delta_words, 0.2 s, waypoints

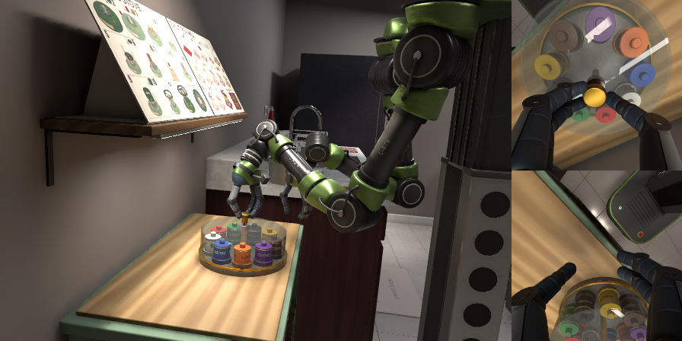R 149 358 1257, 1 100 0, 67 0 -74, 53, tips 0 -36 146, 12 34 146, -12 34 147. L -15 327 1108, 0 100 0, -77 0 -64, 21, tips 0 19 144, 12 -19 146, -12 -19 146. Base. Camera 477, 1 18 98, 100 -5 0

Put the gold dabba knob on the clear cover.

R right 0 close 1t500500500i500500500m500500499 L left 1 down 2 near 1 cw 16 close 15t500480492i500517494m500519492 B500500500
